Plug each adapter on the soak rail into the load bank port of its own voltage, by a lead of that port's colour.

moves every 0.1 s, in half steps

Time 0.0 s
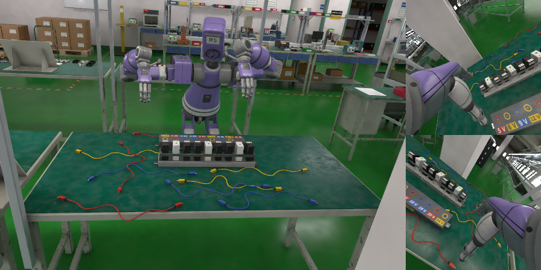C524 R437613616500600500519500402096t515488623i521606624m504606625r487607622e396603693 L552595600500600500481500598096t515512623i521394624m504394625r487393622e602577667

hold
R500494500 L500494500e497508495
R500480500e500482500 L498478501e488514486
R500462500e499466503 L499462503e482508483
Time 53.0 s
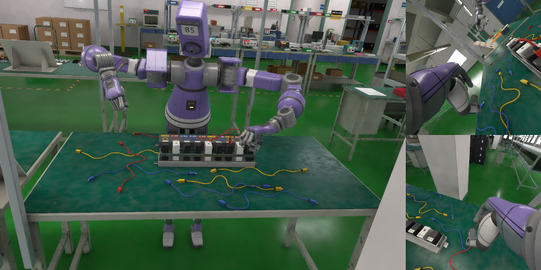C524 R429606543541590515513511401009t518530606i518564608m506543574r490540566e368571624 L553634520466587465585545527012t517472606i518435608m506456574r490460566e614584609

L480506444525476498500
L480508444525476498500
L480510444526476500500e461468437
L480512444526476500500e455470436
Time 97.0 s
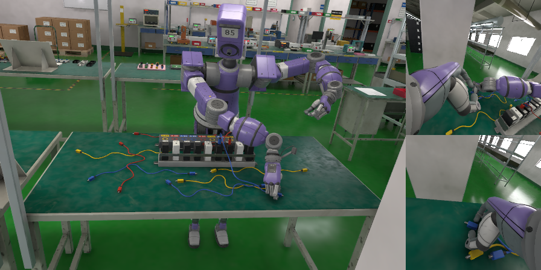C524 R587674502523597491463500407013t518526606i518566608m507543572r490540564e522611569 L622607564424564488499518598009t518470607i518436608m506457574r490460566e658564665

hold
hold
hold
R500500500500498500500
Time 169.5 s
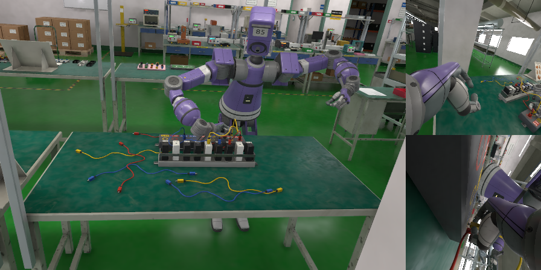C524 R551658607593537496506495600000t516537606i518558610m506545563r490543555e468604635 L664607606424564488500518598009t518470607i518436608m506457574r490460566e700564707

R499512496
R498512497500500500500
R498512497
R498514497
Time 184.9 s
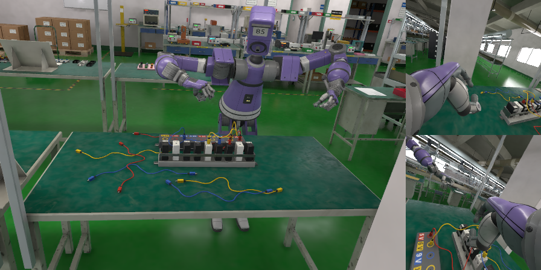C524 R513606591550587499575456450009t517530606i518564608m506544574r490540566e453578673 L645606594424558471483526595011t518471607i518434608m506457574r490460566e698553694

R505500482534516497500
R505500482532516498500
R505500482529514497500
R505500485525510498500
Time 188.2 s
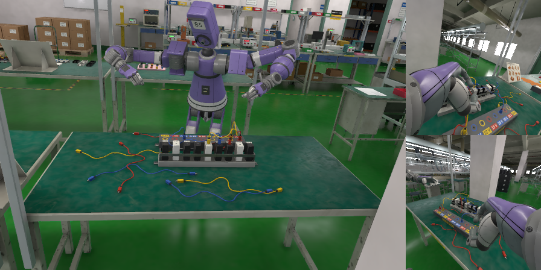C524 R425606639558581508543478412009t517530606i518564608m506544574r490540566e385582728 L553606614419558491508526596011t518471607i518434608m506457574r490460566e630553697

B484469483
B485472484
B487475486
B489478487
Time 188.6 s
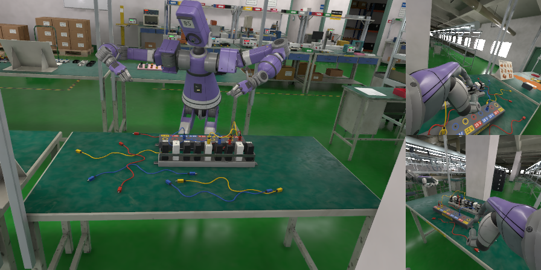C524 R409606652558581505538478410009t517530606i518564608m506544574r490540566e374582743 L536606621419559495513526596011t518471607i518434608m506457574r490460566e616553700

B490480489
B491484491
B493487493
B495491495
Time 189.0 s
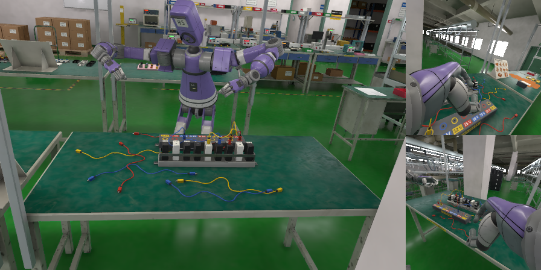C524 R400606661558581503536478409009t517530606i518564608m506544574r490540566e367582752 L526606625419559497515526595011t518471607i518434608m506457574r490460566e609553702

B497494497
hold
hold
hold
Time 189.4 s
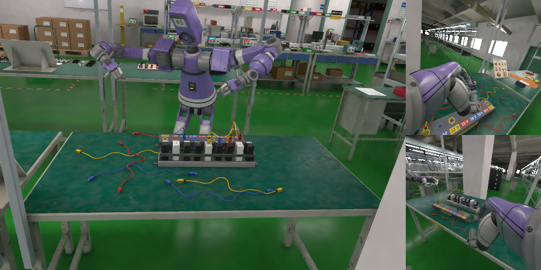C524 R398606662558581503535478409009t517530606i518564608m506544574r490540566e366582754 L524606626419558498516526595011t518471607i518434608m506457574r490460566e607553703

hold
hold
hold
L483502497500498500500
L465504494500494500500
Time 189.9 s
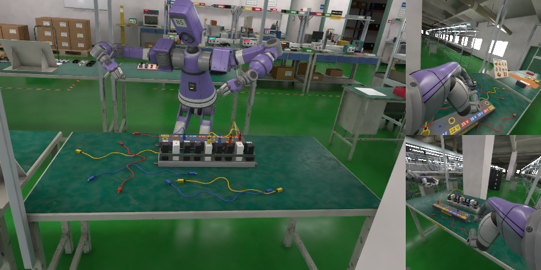C524 R398606662558581503535478409009t517530606i518564608m506544574r490540566e366582754 L522606626419558497515526595011t518471607i518434608m506457574r490460566e608556702

L446508495502490499500
L427512495502490496500
L411514492501490494500
L402518490504488492500
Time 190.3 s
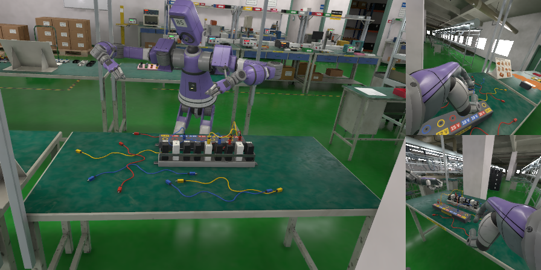C524 R399606662558581503535478409009t517530606i518564608m506544574r490540566e366582754 L507609624421560492509524597011t518471607i518434608m506457574r490460566e610589693

L402522493506488491500
L400526497508490490500e402616402
L401530498508492487500
L402532500509492485500
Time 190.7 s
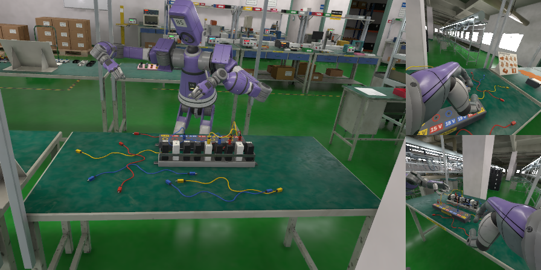C524 R398606662558581503535478409009t517530606i518564608m506544574r490540566e366582754 L486614623426566490503519598011t518472607i518434608m506457574r490460566e590615672

L404534503509492485500
L404538503509494485500
L411542503509496485500e394522455
L412548505509496485500e398514464
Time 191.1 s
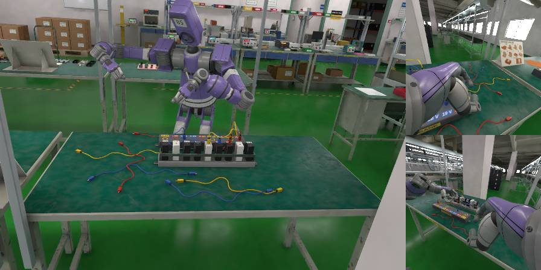C524 R398606662558581503535478409009t517530606i518564608m506544574r490540566e366582754 L465623623435575492501511599011t518472607i518434608m506457574r490460566e565623659

L412552505509496485500e400514475
L415554506507496486500e406514485
L421558507507496488500
L426564508507498488500
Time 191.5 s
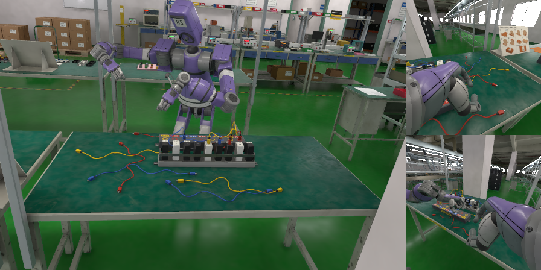C524 R398606662558581503535478409009t517530606i518564608m506544574r490540566e366582754 L447635625444582495499505600011t518472607i518434608m506457574r490460566e544627655

L429572508507498488500
L435576507506498491500
L447576506503498493500e452516515
L456576505501500494500e461514516
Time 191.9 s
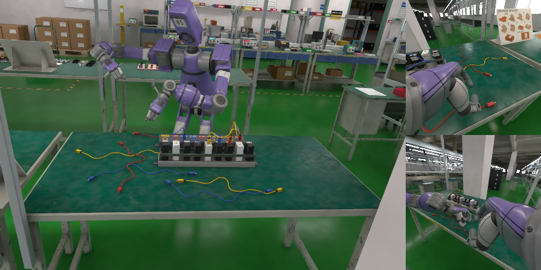C524 R398606662558581503535478409009t517530606i518564608m506544574r490540566e366582754 L433652626450587498498501600011t518472607i518434608m506457574r490460566e529631658

L468568502501500497500e473516518
L479554502502500499500e484514515
L488538500
L494522502
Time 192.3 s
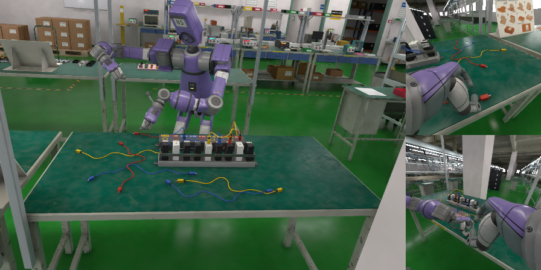C524 R398606662558581503535478409009t517530606i518564608m506544574r490540566e366582754 L427664627452588499498500600011t518472607i518434608m506457574r490460566e525633661

L498512501
hold
hold
L500500500
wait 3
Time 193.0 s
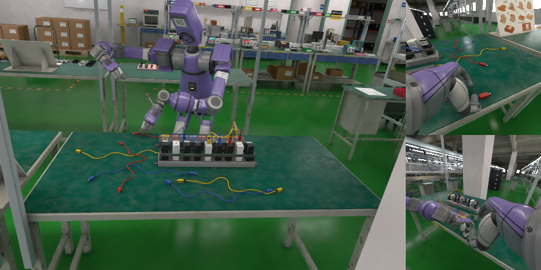C524 R398606662558581503535478409009t517530606i518564608m506544574r490540566e366582754 L427665627452587499498500600011t518472607i518434608m506457574r490460566e525634662

L485510503
L472520504
L469532504
L478536503500498500500
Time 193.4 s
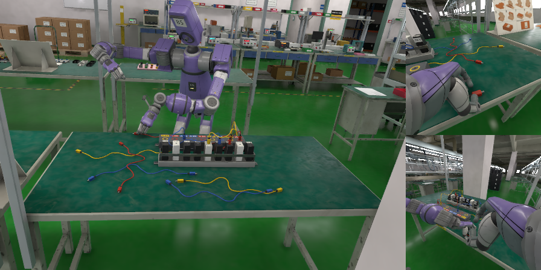C524 R398606662558581503535478409009t517530606i518564608m506544574r490540566e366582754 L422671627452588499498500600011t518472607i518434608m506457574r490460566e520635664

L489530502
L497516502
L502506499
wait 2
Lt499495500i500505500
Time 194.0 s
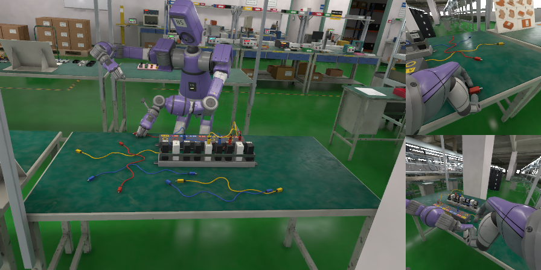C524 R398606662558581503535478409009t517530606i518564608m506544574r490540566e366582754 L421674628452587499497500600011t518472606i518434608m506457574r490460566e519636665

hold
Li500505500
Li501505500
Lt500499500i501505500
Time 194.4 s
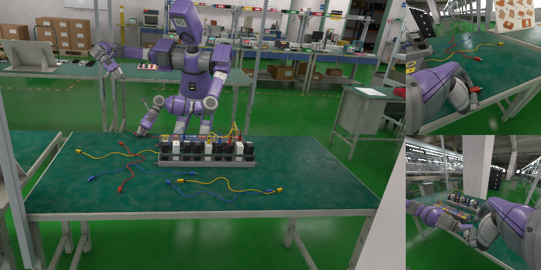C524 R398606662558581503535478409009t517530606i518564608m506544574r490540566e366582754 L421674628452587498497500600004t518467606i518440608m506457574r490460566e519636665

Lt500498500i501505500
Lt500499499i500503499
Lt500492495i501508494m500500497r500500498
Lt502485491i503514490r500500497
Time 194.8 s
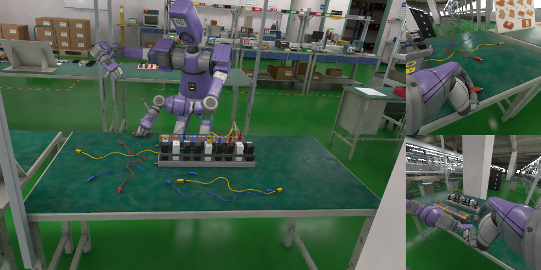C524 R398606662558581503535478409009t517530606i518564608m506544574r490540566e366582754 L421674628452587498497500600002t518466606i518443607m506457574r490460566e519636665

Lm500500497r500500497
Lt501490495i502510494m500500497r500500497
Lt500494497i501507497m500500497r500500497
Lm500500497r500500497
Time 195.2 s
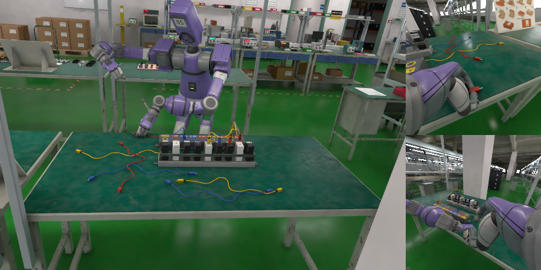C524 R398606662558581503535478409009t517530606i518564608m506544574r490540566e366582754 L421674628452588498497500600001t518466606i518443607m506456569r490460561e519636665

Lt500493496i502508496m500500497r500499497
Lt500491495i502509494m500500497r500499497
Lt500489494i502511493m500500497r500499497
Lt500493497i501507496m500500497
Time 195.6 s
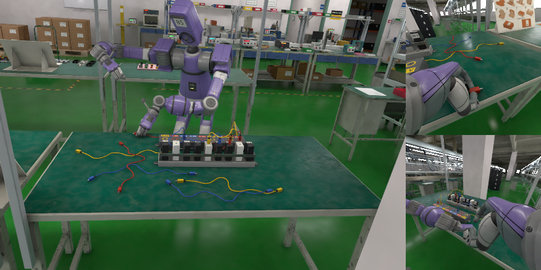C524 R398606662558581503535478409009t517530606i518564608m506544574r490540566e366582754 L421674628452587498497500600001t518466606i518443607m506456566r490459558e519636665

Lt500493496r500499498
Lt501491495i502510494m500499498
Lt501492496i502509495r500499499
Lt500494497i501507496m500499499
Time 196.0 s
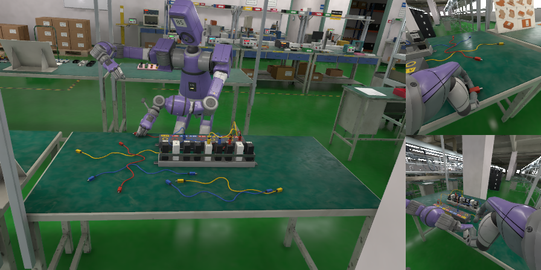C524 R398606662558581503535478409009t517530606i518564608m506544574r490540566e366582754 L421674628452588498497500600002t518466606i519443607m506456563r490458556e519636665

L500500500r500499500
L500484500500502500500e503492491
L503466498498502501500e508486483
L513444494497506502500
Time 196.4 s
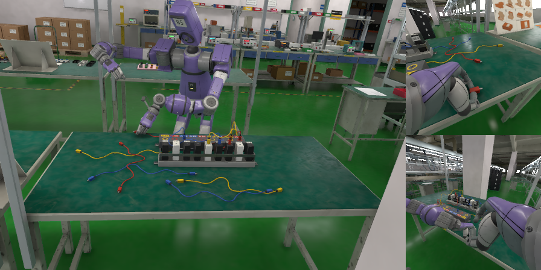C524 R398606662558581503535478409009t517530606i518564608m506544574r490540566e366582754 L422670627451587498498501600002t518466606i518442608m506455563r490457556e519635663

L524428494492512503500
L540422488486518504500
L551424483484524505500t500493496i501508495e576472467
L556432480482528505500t501491495i502510494
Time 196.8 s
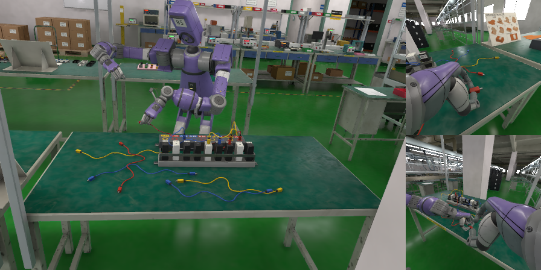C524 R398606662558581503535478409009t517530606i518564608m506544574r490540566e366582754 L430654625448586497511510599002t518466606i518442608m506455563r490457556e531630657

L561440479477528505500t501489494i503511493
L561448479477526505500t501487493i503513492
L564450477476524504500t501490494i501511493
L567456478474524505500t501490495e591464500
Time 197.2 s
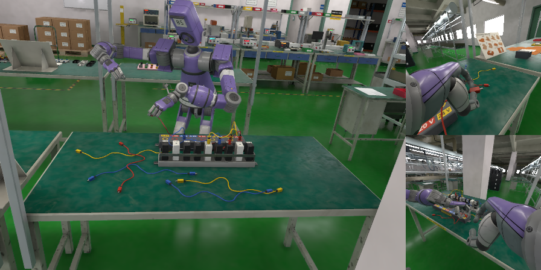C524 R398606662558581503535478409009t517530606i518564608m506544574r490540566e366582754 L443641620445583492529528591002t517465605i520443608m506455563r490457556e551624655

L567460478473524503500t501492496i500509494e591460504
L567462475471522503500i499509494e586460511
L567464475471520503500t501492496
L571464473469518501500t501495497i501507496
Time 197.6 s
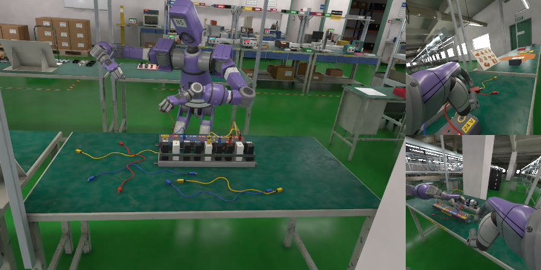C524 R398606662558581503535478409009t517530606i518564608m506544574r490540566e366582754 L458633615441579484543547577002t518465606i520443607m506455563r490457556e570616657

L572466472470516498500
L571470473469516496500t501494497i500508496
L572472472466514496500i500507496
L570472471468512495500i501508495
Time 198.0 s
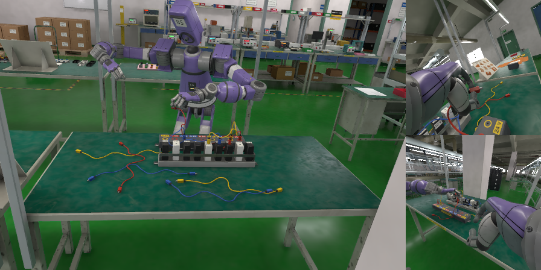C524 R398606662558581503535478409009t517530606i518564608m506544574r490540566e366582754 L474625608440575472552563557002t518466606i519442608m506455563r490457556e585607663

L571474470468512492500t501494497i501507496
L570476468468510492500
L570478468467508490500
L572478467468506488500
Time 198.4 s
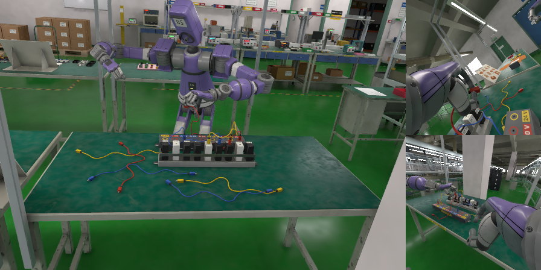C524 R398606662558581503535478409009t517530606i518564608m506544574r490540566e366582754 L490620601443570458560571536002t519466606i519443607m506455563r490457556e594597669

L572480467468506485500
L569482467470506484500
L568484465469504482500
L568488465471502481500
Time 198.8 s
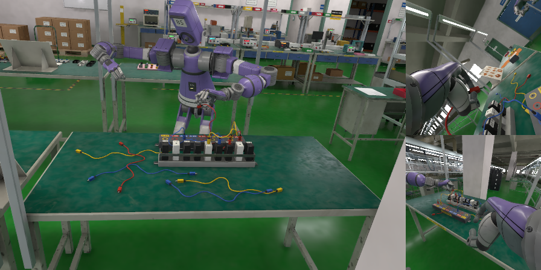C524 R398606662558581503535478409009t517530606i518564608m506544574r490540566e366582754 L505615593449565444570569516002t519466606i519443607m506455563r490457556e599588673

L566490466471502478500
L565490464473502477500
L562492464475502476500
L563494461474502474500
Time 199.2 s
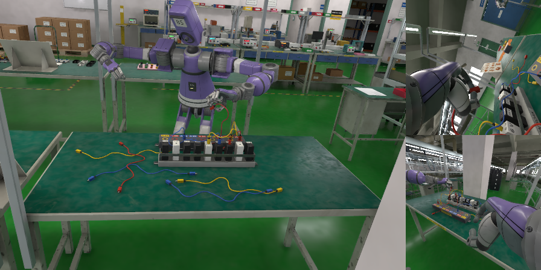C524 R398606662558581503535478409009t517530606i518564608m506544574r490540566e366582754 L520613584458559431581558501002t519466606i519443607m506455563r490457556e601583675

L559496462475502473500
L559500459477500472500
L559504459477500472500
L555508459479500471500
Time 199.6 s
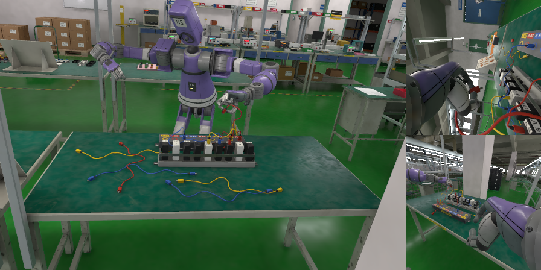C524 R398606662558581503535478409009t517530606i518564608m506544574r490540566e366582754 L534612575469553421591539491002t519466606i519443607m506455563r490457556e601582675

L555514457480500470500
L552524456482502469500
L548534456484502468500t500492497i501509496
L542548458486500471500
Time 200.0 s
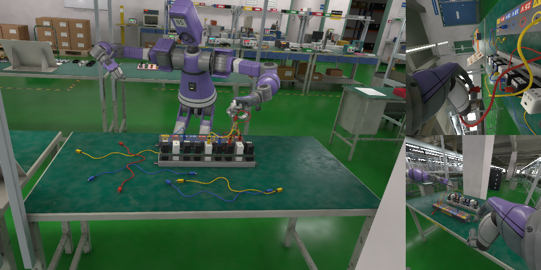C524 R398606662558581503535478409009t517530606i518564608m506544574r490540566e366582754 L546617565480547414598515485002t519466606i519443607m506455563r490457556e598582671

L534564464488500474500
L523568473492500481500
L512560485496498491500t501489495i502511494
L506544494
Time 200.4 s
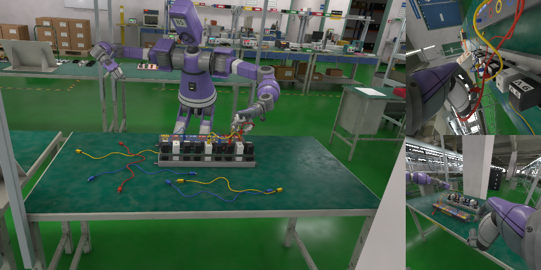C524 R398606662558581503535478409009t517530606i518564608m506544574r490540566e366582754 L552631559486544411599500485002t518466606i520443608m506455563r490457556e593588666

L502526499t501491496i501510495
L500514500
hold
hold
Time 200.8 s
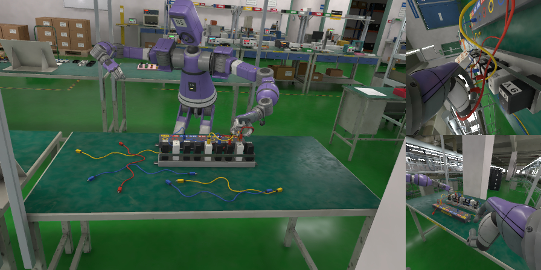C524 R398606662558581503535478409009t517530606i518564608m506544574r490540566e366582754 L552635559487544411599500485002t518466607i520443609m506455563r490457556e593590665

hold
hold
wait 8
L501510502499502503500
L502520503500502507500
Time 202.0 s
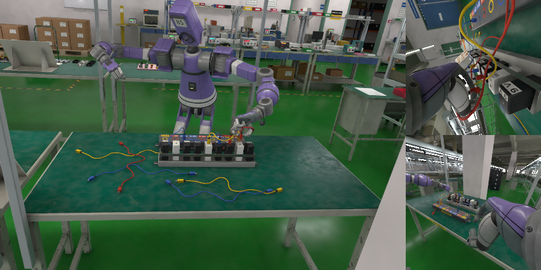C524 R398606662558581503535478409009t517530606i518564608m506544574r490540566e366582754 L552635559486544411599501485002t518466607i520443609m506455563r490457556e593590665

L501520502
L500514500499500503500
L500510500
L500508500
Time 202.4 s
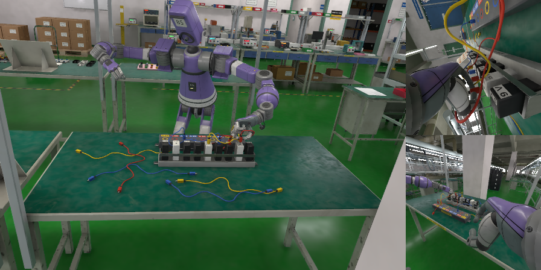C524 R398606662558581503535478409009t517530606i518564608m506544574r490540566e366582754 L552639559485543411599504485002t518466607i520443609m506455563r490457556e592593665

L500504500
L500504500
L500506500
L501506502
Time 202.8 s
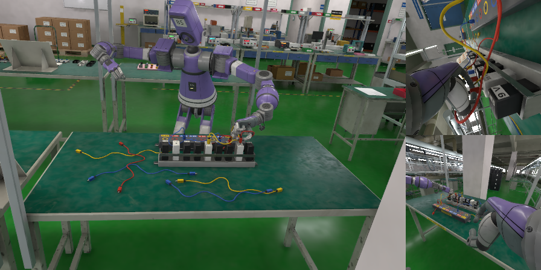C524 R398606662558581503535478409009t517530606i518564608m506544574r490540566e366582754 L552640559484543411599504485002t518466607i520443609m506455563r490457556e592594665

L501506502
L500506500t501489495i501511494
L500508500t501487493i501513492
Lt501485492i502515491
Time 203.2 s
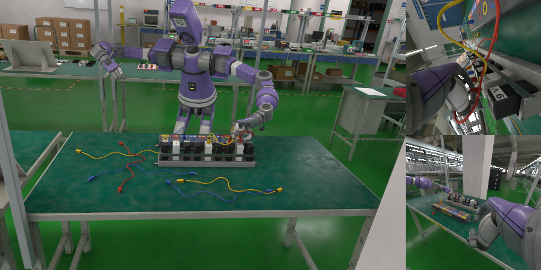C524 R398606662558581503535478409009t517530606i518564608m506544574r490540566e366582754 L552641559484543411599504485001t517465606i520443609m506455563r490457556e592594665

L502506499t502484491i502516489
Lt503483490i501518488
Lt505481489i503520486
hold
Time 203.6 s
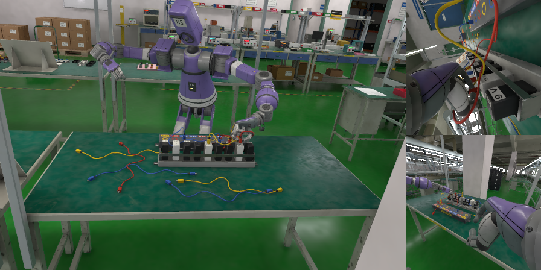C524 R398606662558581503535478409009t517530606i518564608m506544574r490540566e366582754 L552641559484543411599504485001t516465606i518443609m506455563r490457556e592594665

Lt504480488
L502502499
hold
L502504499
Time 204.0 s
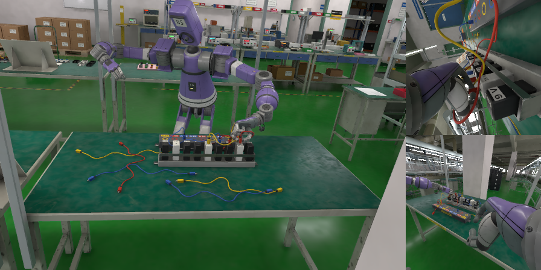C524 R398606662558581503535478409009t517530606i518564608m506544574r490540566e366582754 L552641559484543411599504484001t516465606i518443609m506455563r490457556e592594665

hold
L504508499
L504510499
L504512499
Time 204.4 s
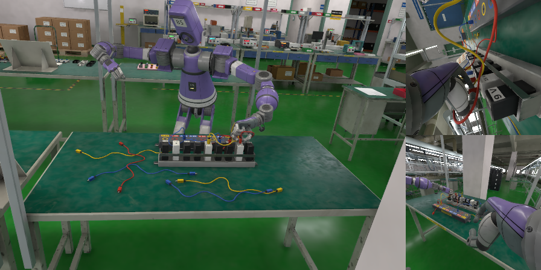C524 R398606662558581503535478409009t517530606i518564608m506544574r490540566e366582754 L552641560484543411599504484001t516465606i518443609m506455563r490457556e592595665

L504512499
L504514499
L504516499
L504518499
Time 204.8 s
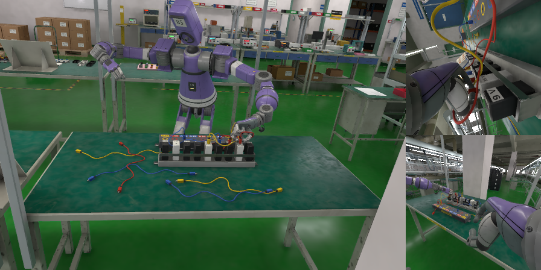C524 R398606662558581503535478409009t517530606i518564608m506544574r490540566e366582754 L552642560484543411599504484001t515465606i518443610m506455563r490457556e591595665

L504516499
L504514499
L503512501
L503512501
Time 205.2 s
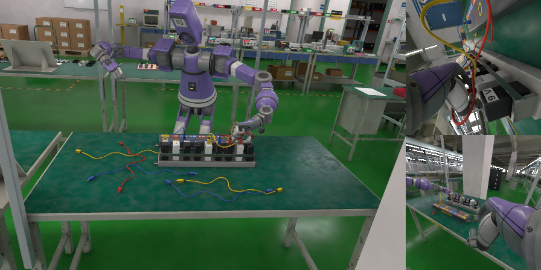C524 R398606662558581503535478409009t517530606i518564608m506544574r490540566e366582754 L552644559484543411599504485001t515465606i518443609m506455563r490457556e591596665

hold
L504508502
hold
L506510501
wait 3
L504506502t504484491i504517489
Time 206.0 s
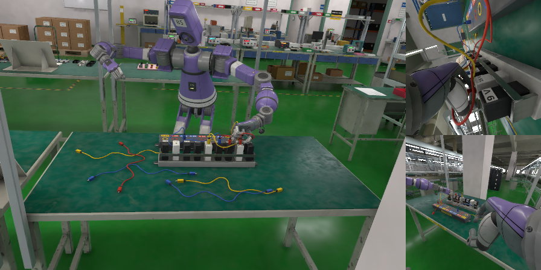C524 R398606662558581503535478409009t517530606i518564608m506544574r490540566e366582754 L552644559484543411599504484001t515465606i518443610m506455563r490457556e591596664

L503502501499502498500t504488494i503513492
L501500502t503491495i502511493
L500496500t503493497i502509495
Lt502494497i501508495
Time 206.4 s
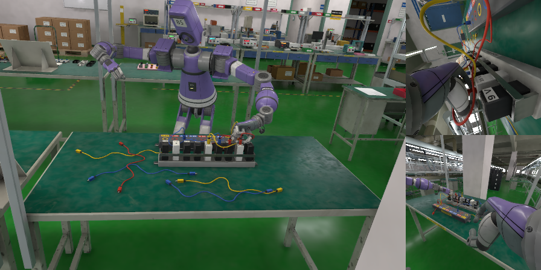C524 R398606662558581503535478409009t517530606i518564608m506544574r490540566e366582754 L552644559484543411599503484002t517465607i518443609m506455563r490457556e591596664

Lt501496498i501506497
Lt501497498i501505497m500500502r500501502
Lm500501503r500501503
Lm500501504r500501503
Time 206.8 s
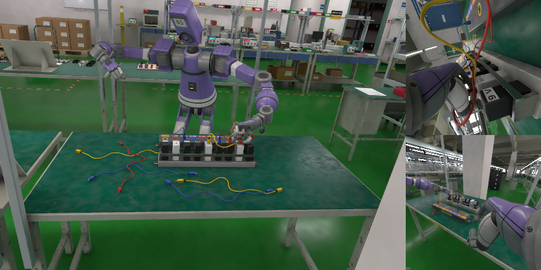C524 R398606662558581503535478409009t517530606i518564608m506544574r490540566e366582754 L552644559484543411599503484002t517466607i518443609m506456565r490458558e591596665

Lr500501502
Lm500500502r500501502
Lt501497499i501504498m500500502
Lm500500502
Lt500499499i500502498m500500502r500500502
Lt500502500i499497499m500499503r500501504
Lt500504501i499494499m500499504r500501505
